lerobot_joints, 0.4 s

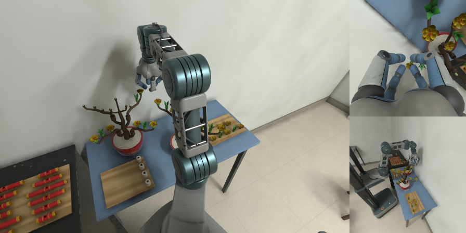R joints 55 -33 11 85 -1 67 -87, 571 -300 332, 27 -10 -96, 40 92 1, 24, tips 0 -21 157, 21 0 157, 0 22 157, -22 0 157. Torso joints 594. Base. Head -45 44. Camera -2 105 790, 51 -51 -69, -71 -71 0
{"j1.pos": 54.8, "j2.pos": -32.8, "j3.pos": 10.6, "j4.pos": 85.4, "j5.pos": -1.1, "j6.pos": 67.4, "j7.pos": -87.5, "grip.pos": 15, "thumb_x.pos": 0.0, "thumb_y.pos": -21.1, "thumb_z.pos": 157.0, "index_x.pos": 21.1, "index_y.pos": 0.0, "index_z.pos": 156.8, "middle_x.pos": 0.0, "middle_y.pos": 21.5, "middle_z.pos": 157.1, "ring_x.pos": -21.6, "ring_y.pos": 0.0, "ring_z.pos": 157.3, "t1.pos": 594.1, "forward.pos": 0.0, "left.pos": 0.0, "turn_left.pos": 0.0, "pan.pos": -45.1, "tilt.pos": 44.0}

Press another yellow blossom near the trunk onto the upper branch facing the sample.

{"j1.pos": 62.1, "j2.pos": -27.8, "j3.pos": 10.0, "j4.pos": 86.9, "j5.pos": -4.2, "j6.pos": 67.3, "j7.pos": -88.9, "grip.pos": 18, "thumb_x.pos": 0.0, "thumb_y.pos": -24.1, "thumb_z.pos": 157.0, "index_x.pos": 23.1, "index_y.pos": 0.0, "index_z.pos": 156.8, "middle_x.pos": 0.0, "middle_y.pos": 23.8, "middle_z.pos": 157.1, "ring_x.pos": -24.2, "ring_y.pos": 0.0, "ring_z.pos": 157.3, "t1.pos": 594.1, "forward.pos": 0.0, "left.pos": 0.0, "turn_left.pos": 0.0, "pan.pos": -45.1, "tilt.pos": 44.0}
